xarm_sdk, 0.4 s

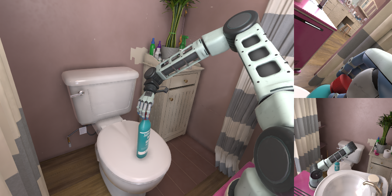R 751 -59 230, -23 25 -94, -62 70 34, 27, tips 13 21 105, 18 59 106, 3 62 107, -11 53 103, -23 54 91. Camera 283 314 603, 72 -55 -43, -57 -81 9
arm.set_servo_cartesian([750.7, -58.5, 230.3, 159.9, -0.3, -138.2])
arm.set_gripper_position(287)
arm.move_thumb(13.4, 20.9, 104.6)
arm.move_index(18.4, 59.3, 105.7)
arm.move_middle(2.6, 62.2, 106.8)
arm.move_ring(-11.1, 52.9, 102.8)
arm.move_little(-23.2, 54.1, 91.4)

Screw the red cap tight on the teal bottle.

arm.set_servo_cartesian([751.4, -59.0, 240.4, 159.7, -0.3, -138.2])
arm.set_gripper_position(467)
arm.move_thumb(13.3, 10.1, 104.1)
arm.move_index(18.0, 71.0, 105.7)
arm.move_middle(2.7, 71.7, 105.7)
arm.move_ring(-10.6, 68.2, 101.9)
arm.move_little(-23.3, 68.8, 91.5)
